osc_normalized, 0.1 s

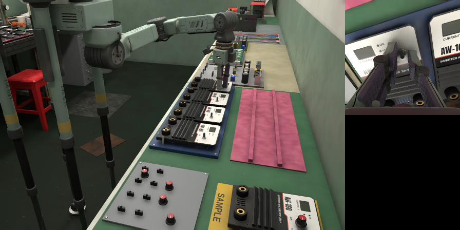R 635 182 853, 0 0 -100, -30 -95 0, 17. Base. Camera 735 -927 1264, -24 86 -45, 96 26 0

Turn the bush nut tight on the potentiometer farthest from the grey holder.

[-0.001, -0.009, 0.003, 0.000, 0.000, 0.334, 0.72, 0.000, 0.000, 0.000]
